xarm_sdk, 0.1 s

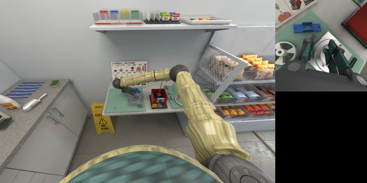R 815 -137 84, 21 -59 -78, -94 -34 0, 36. Base. Head -14 44. Camera 130 -21 760, 70 -17 -70, -24 -97 0
arm.set_servo_cartesian([814.6, -137.1, 84.4, 179.9, -39.0, -70.2])
arm.set_gripper_position(270)
base.move(0.0, 0.0, 0.0)
head.move(-13.9, 44.0)

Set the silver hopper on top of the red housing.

arm.set_servo_cartesian([813.9, -137.3, 62.0, 180.0, -39.0, -70.3])
